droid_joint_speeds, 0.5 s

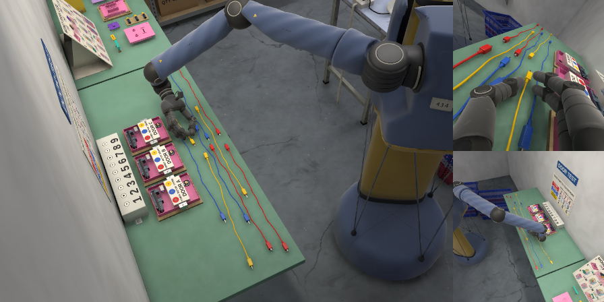R joints 79 120 -122 61 -65 89 51, 68 -958 27, 72 56 -41, 69 -59 42, 14, tips 0 -19 176, 15 18 178, -15 18 178. Torso joints 608. Base. Camera 1211 -521 1375, -61 -15 -78, -14 99 -8

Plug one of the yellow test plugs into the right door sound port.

[0.06, 0.05, 0.06, 0.07, -0.07, -0.11, 0.01, 0.90, 0.000, 0.000, 0.000, 0.000, 0.000, 0.000, 0.000, 0.000, 0.000, 0.000, 0.000, 0.000, 0.000]
